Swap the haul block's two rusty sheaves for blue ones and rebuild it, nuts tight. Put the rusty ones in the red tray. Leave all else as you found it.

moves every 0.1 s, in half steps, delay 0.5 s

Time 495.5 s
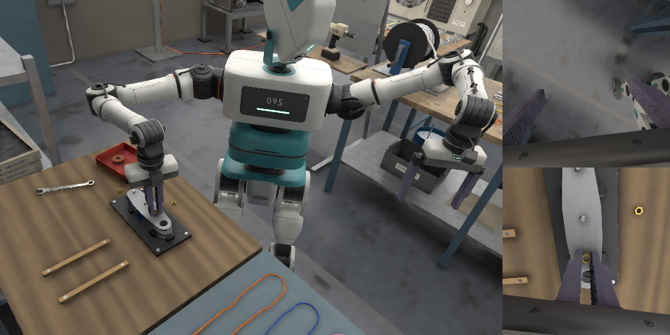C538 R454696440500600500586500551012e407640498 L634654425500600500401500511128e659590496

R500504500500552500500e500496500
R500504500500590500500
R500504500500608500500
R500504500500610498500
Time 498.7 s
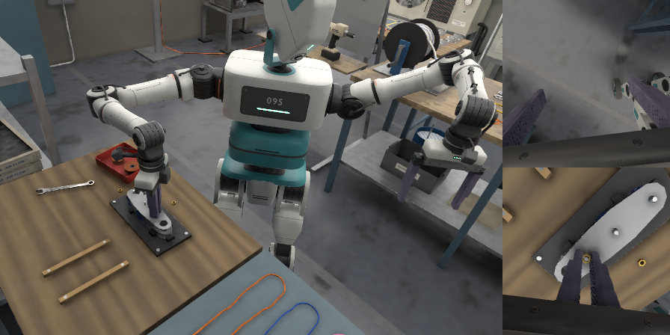C538 R454697440500600500534500594012e408642498 L634654425500600500401500511128e659590496

R500498500
hold
hold
hold
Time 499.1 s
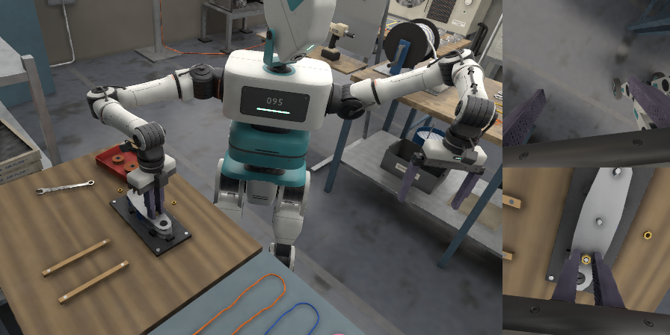C538 R454697440500600500559500581019e408642497 L634654425500600500401500511128e659590496

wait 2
R500500500500474500500
R500500500500446500500
R500500500500420500500
R500500500500400500500
R500500500500392500500e498490502
R500500500500390500500
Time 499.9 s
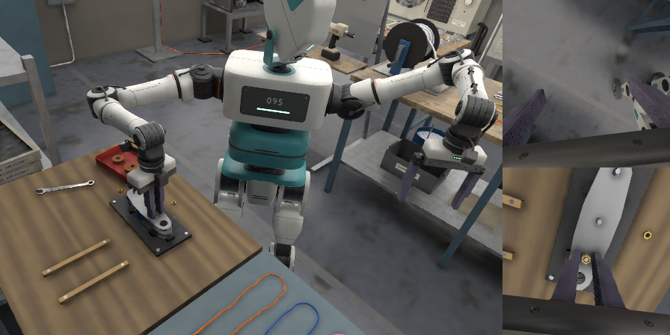C538 R454697440500600500553500585019e408642497 L634654425500600500401500511128e659590496

R500498500500390500500
R500500500500390500500
R500500500500390502500
R500500500500390502500
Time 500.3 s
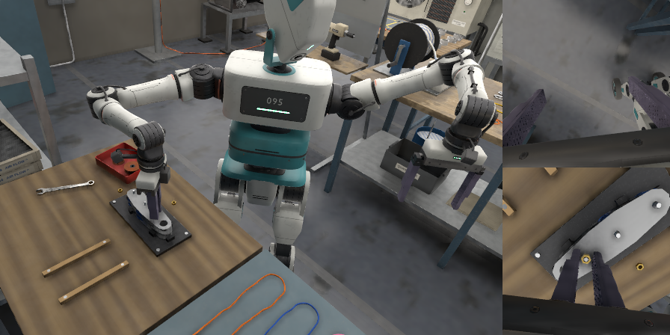C538 R454697440500600500485500599019e408641498 L634654425500600500401500511128e659590496

R500500500500390500500
R500500500500390500500
R500500500500390500500
R500500500500390500500
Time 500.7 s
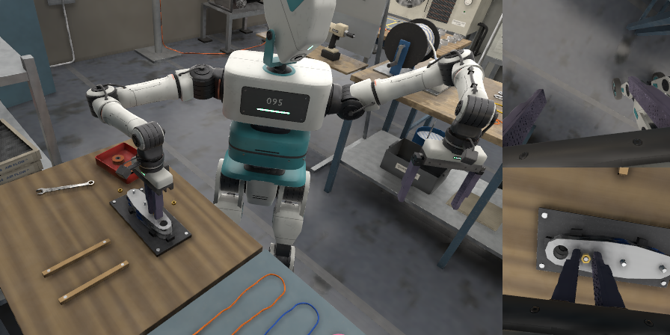C538 R454697440500600500417500556019e408641497 L634654425500600500401500511128e658590496

R500500500500390500500e497494503
R500500500500390500500
R500498500500390500500
R500500500500390500500
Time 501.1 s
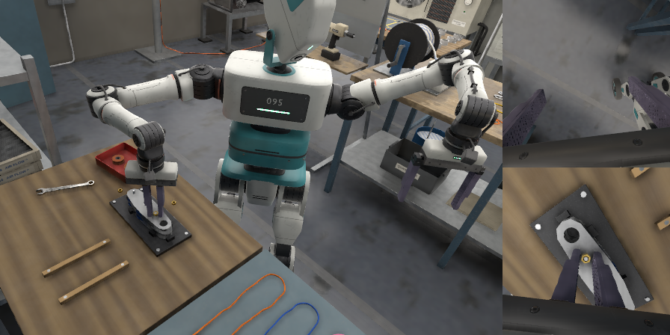C538 R454697440500600500406500466019e408641497 L634654425500600500401500511128e658590496

R500500500500390500500
R500500500500390500500
R500498500500390500500
R500498500500390502500e500494498
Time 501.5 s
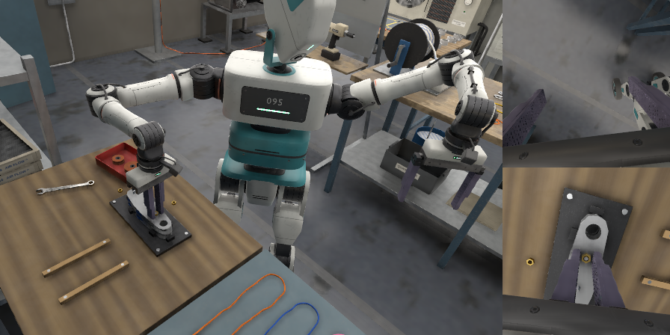C538 R454697440500600500463500407019e407640497 L634654425500600500401500511128e659590496

R500500500500390502500
R500500500500392500500
R498500500500392500500
R498500500500398500481
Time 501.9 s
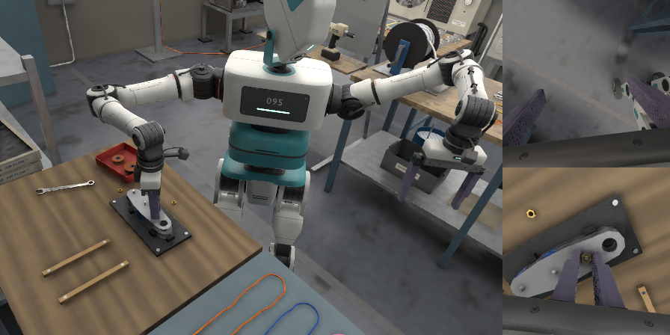C538 R454697440500600500534500406019e407641498 L634654425500600500401500511128e659590496

R500500500500438500500
R500500500500486500500
R500500500500524500500
R500500500500550500500
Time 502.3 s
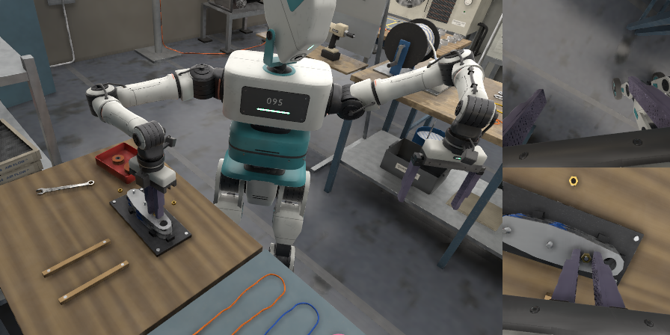C538 R454697440500600500596500470019e407640498 L634654425500600500401500511128e659590496

R500500500500576500500
R500500500500598500500e500492498
R500500500500608500500
R500500500500610500500
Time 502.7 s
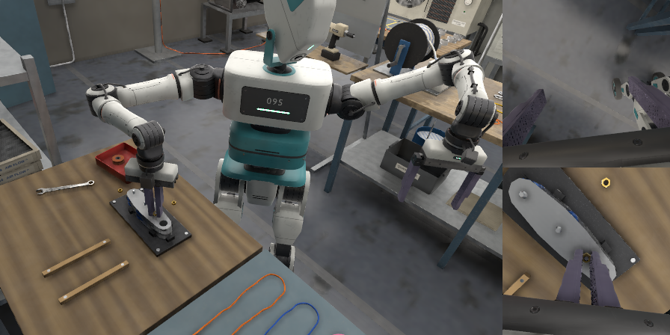C538 R454697440500600500598499480012e407640498 L634654425500600500401500511128e659590496

R500500500500610500500
R500500500500610498500
R500500500500610498500
R500500500500610500500
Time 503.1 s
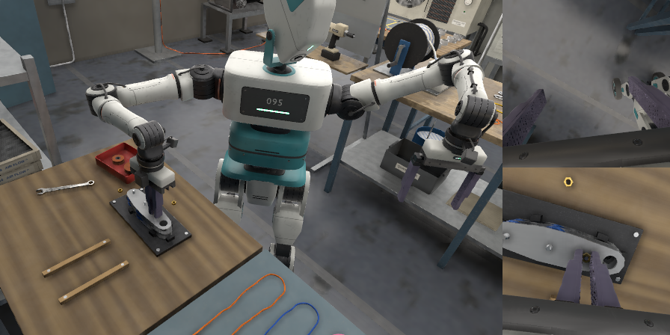C538 R454697440500600500554500416012e407640498 L634654425500600500401500511128e658590496

R500500500500610500500
R500500500500610500500
R500500500500610500500e500498500
R500500500500610500500
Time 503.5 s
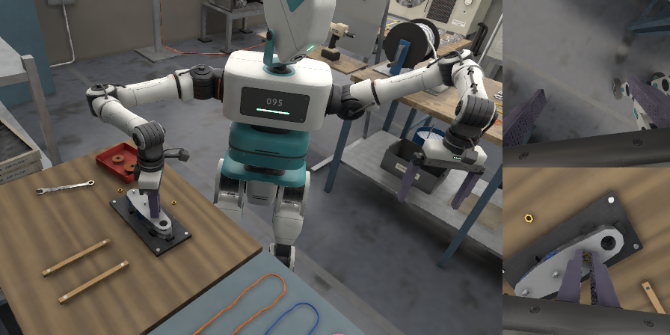C538 R454697440500600500474500403012e407640497 L634654425500600500401500511128e658590496

R500500500500610500500
R500500500500610500500
R500500500500610500500
R500500500498610500500e500496500
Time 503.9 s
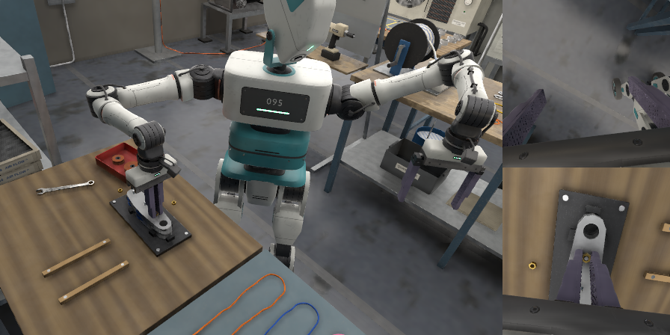C538 R454697440500600500411500454012e408641497 L634654425500600500401500511128e658590496

R500500500498610500500
R500500500500610498500
R500500500500610498500
R500500500500610500500
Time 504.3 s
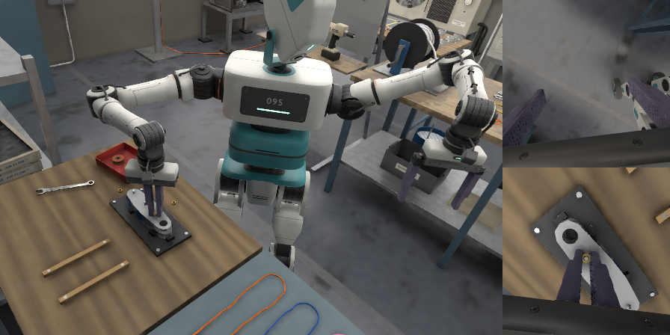C538 R454697440500600500403500525012e408641497 L634654425500600500401500511128e659590496

R500500500500610500500
R500500500500610500500
R500500500500610500500e500498500
R500500500500602500510
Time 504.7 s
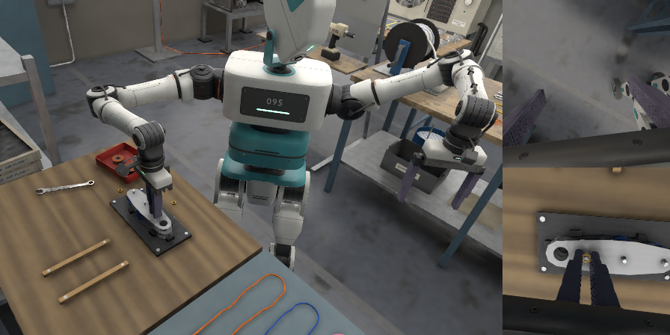C538 R454697440500600500453500589012e408641497 L634654425500600500401500511128e658590496

R500500500500562500507
R500500500500522500500
hold
hold
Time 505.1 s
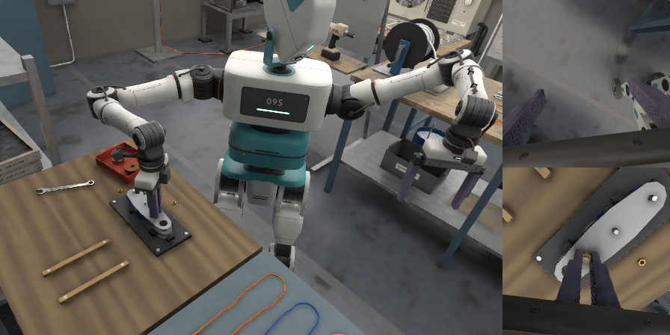C538 R454697440500600500543500590012e408642497 L634654425500600500401500511128e658590496

hold
hold
hold
hold
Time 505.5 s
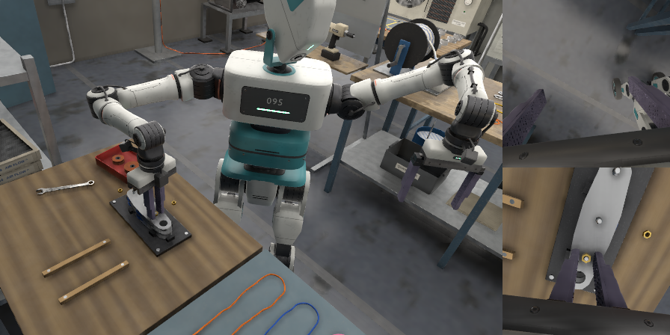C538 R454697440500600500559500580019e408642497 L634654425500600500401500511128e659590496

R500500500500474500500
R500500500500446500500
R500500500500420500500
R500500500500400500500
R500500500500392500500e498490502
R498500500500390500500
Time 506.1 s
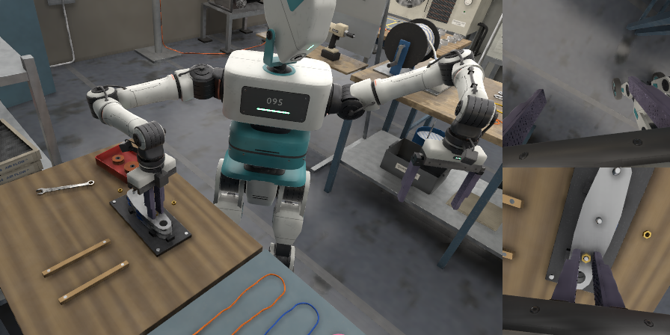C538 R454697440500600500553500585019e408642497 L634654425500600500401500511128e659590496

R498500500500390500500
R500500502500390502500
R500500500500390502500
R500500500500390500500
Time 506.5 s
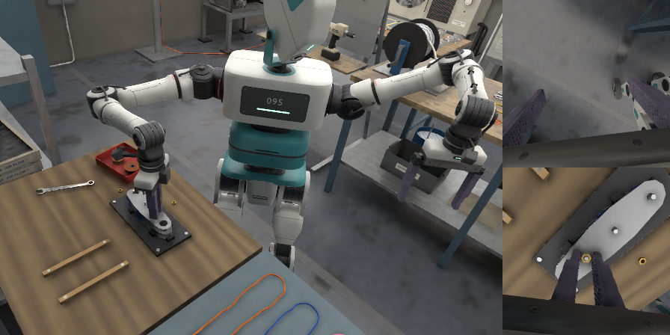C538 R454697440500600500485500599019e408641497 L634654425500600500401500511128e659590496

R500500500500390500500
R500500500500390500500
R500500500500390500500
R500500500500390500500
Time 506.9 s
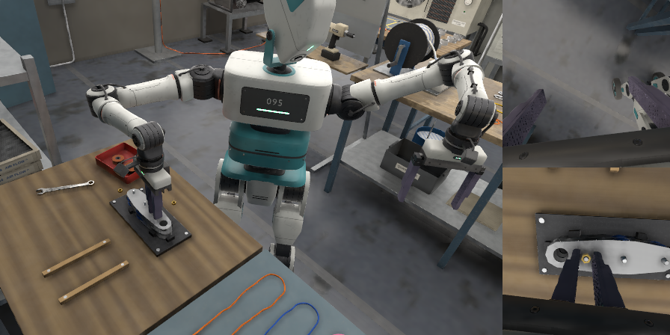C538 R454697440500600500417500556019e408641497 L634654425500600500401500511128e658590496

R500500500500390500500e497492503
R500500500500390500500
R500500500500390500500
R500502500500390500500
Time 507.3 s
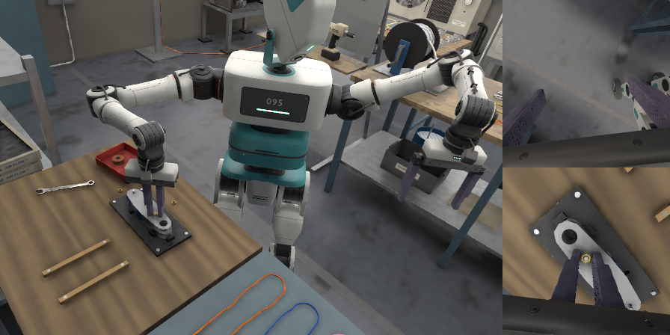C538 R454697440500600500403500476019e408641497 L634654425500600500401500511128e658590496

R500500500500390500500
R500500500500390500500
R500500500500390500500
R500500500500390500500
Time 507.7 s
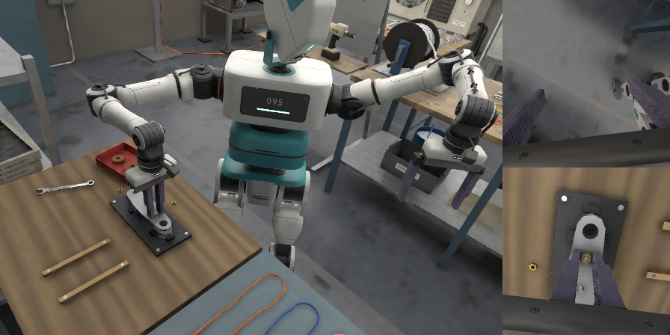C538 R454697440500600500444500417019e407640498 L634654425500600500401500511128e659590496

R500500500500390502500
R500500500500390502500e500494498
R500500500500390500500
R500500500500400500481
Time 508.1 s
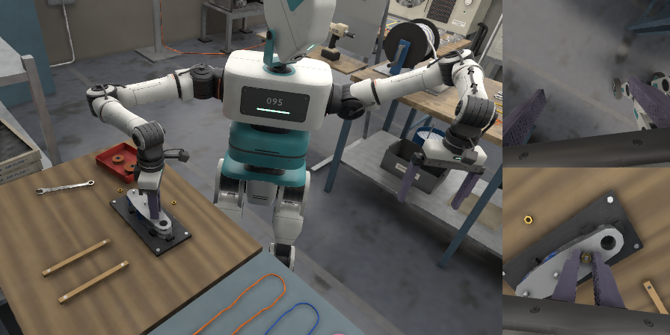C538 R454697440500600500524500403019e407641498 L634654425500600500401500511128e659590496

R500500500500440500500
R500500500500486500500
R500500500500524500500
R500500500500550500500
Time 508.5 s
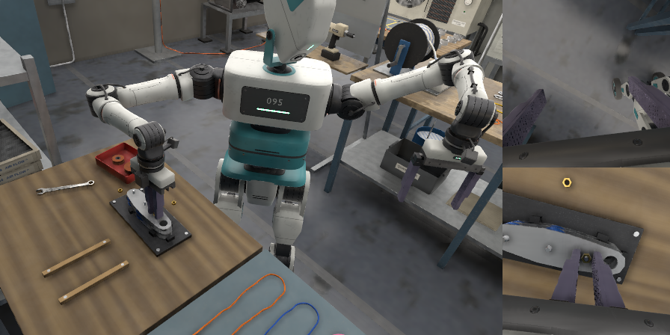C538 R454697440500600500588500453019e407640498 L634654425500600500401500511128e659590496

R500500500500576500500
R500500500500598500500
R500500500500608500500e500494498
R500500500500610498500
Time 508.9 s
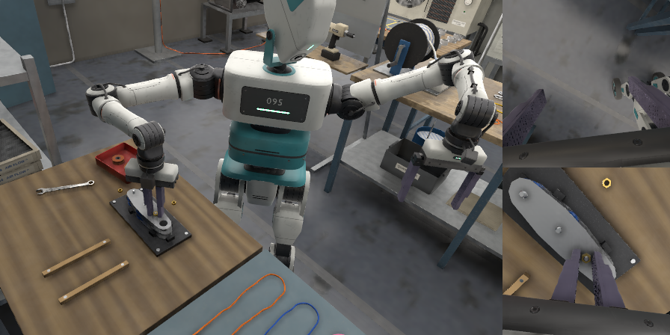C538 R454697440500600500598500479013e407640498 L634654425500600500401500511128e659590496

R500500500500610498500
R500500500500610500500
R500500500500610500500
R500500500500610500500
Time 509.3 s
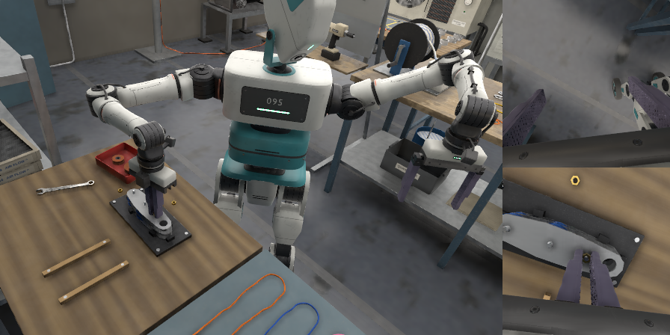C538 R454697440500600500571500429012e407640497 L634654425500600500401500511128e658590496

R500500500500610500500
R500500500500610500500
R500500500500610500500
R500500500500608500500e497494503
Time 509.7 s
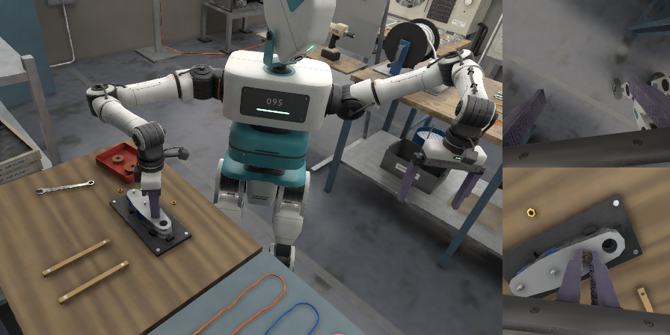C538 R454697440500600500484500401012e407640497 L634654425500600500401500511128e658590496

R500500500500610500500
R500500500500610500500
R500500500500610500500
R500500500500610500500
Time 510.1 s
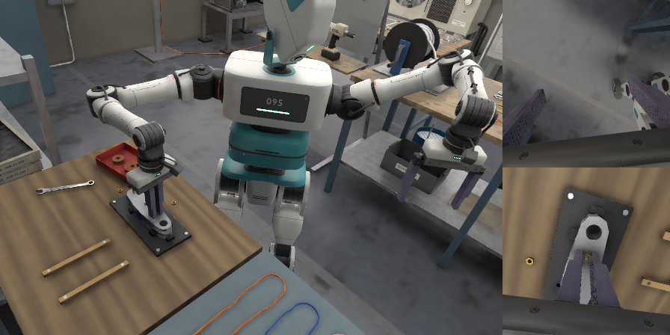C538 R454697440500600500422500437012e408641497 L634654425500600500401500511128e658590496

R500500500498610500500
R500500500498610500500
R500500500500610498500
R500500500500610498500e497496503
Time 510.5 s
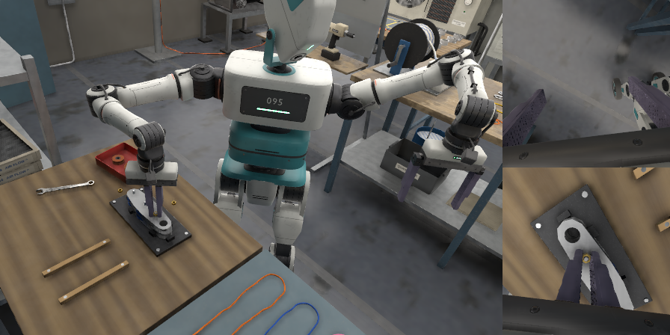C538 R454697440500600500401500515012e408641497 L634654425500600500401500511128e659590496

R500500500500610500500
R500500500500610500500
R500500500500610500500
R500500500500602500510
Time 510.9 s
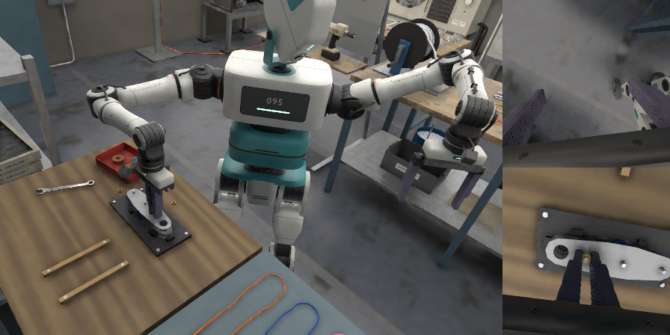C538 R454697440500600500453500588012e408642497 L634654425500600500401500511128e659590496

R500500500500564500507
hold
hold
hold
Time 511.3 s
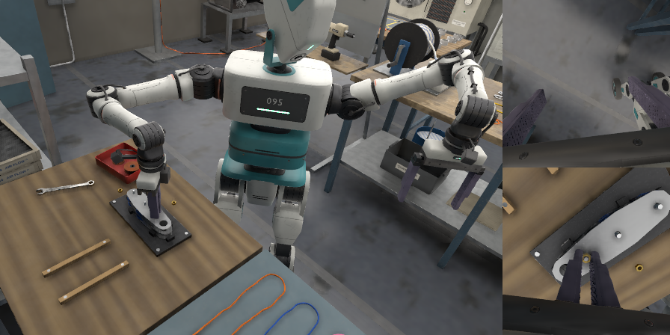C538 R454697440500600500534500594012e408642497 L634654425500600500401500511128e659590496

hold
hold
hold
R500500500500474500500
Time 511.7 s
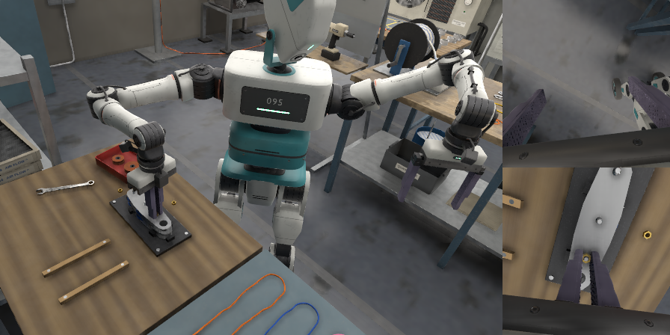C538 R454697440500600500559500581021e408642497 L634654425500600500401500511128e659590496

R500500500500446500500
R500500500500420500500
R500500500500400500500
R500500500500392500500e497494503
R500500500500390500500
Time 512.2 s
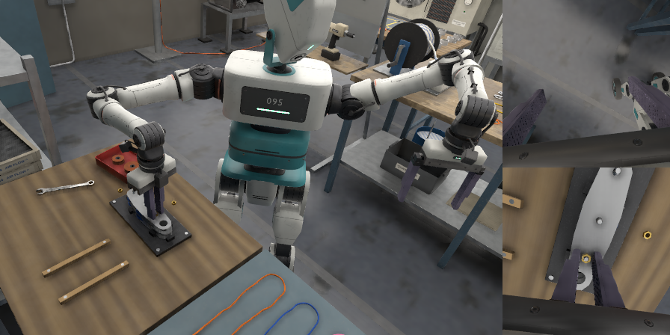C538 R454697440500600500552500585019e408642497 L634654425500600500401500511128e659590496

R500500500500390500500
R500500500500390500500
R500500500500390500500
R500500500500390502500
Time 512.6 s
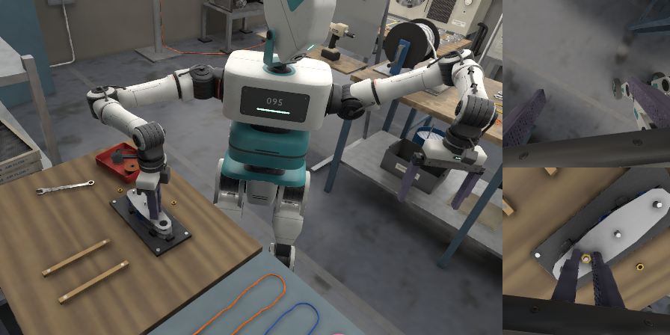C538 R454697440500600500485500599019e408642497 L634654425500600500401500511128e659590496

R500500500500390502500
R500500500500390500500e498490502
R500500500500390500500
R500498500500390500500
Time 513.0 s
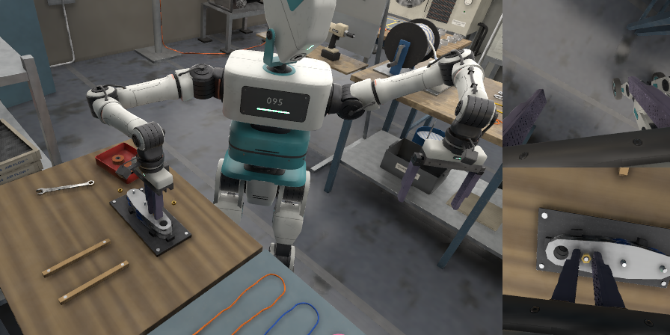C538 R454697440500600500411500547019e408641497 L634654425500600500401500511128e659590496

R500500500500390500500
R500502500500390500500
R500500500500390500500
R500500500500390500500
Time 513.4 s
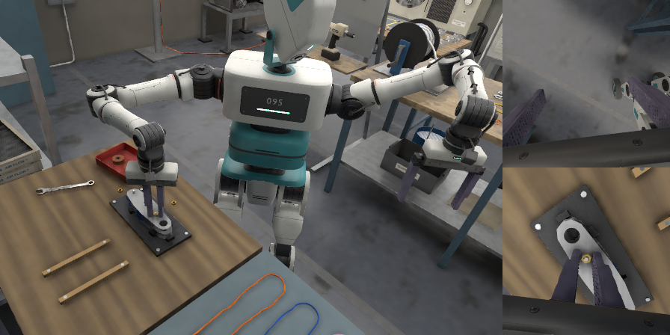C538 R454697440500600500403500475019e408640497 L634654425500600500401500511128e658590496

R498500500500392500500
R498500500500392500500
R500500500500390500500
R500500500500390500500e500494500
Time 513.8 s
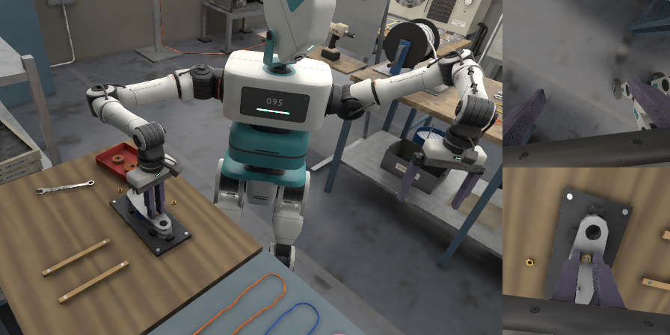C538 R454697440500600500463500407019e407641497 L634654425500600500401500511128e658590496

R500500500500390502500
R500500500500390502500
R502500500500390500500
R500500500500398500481
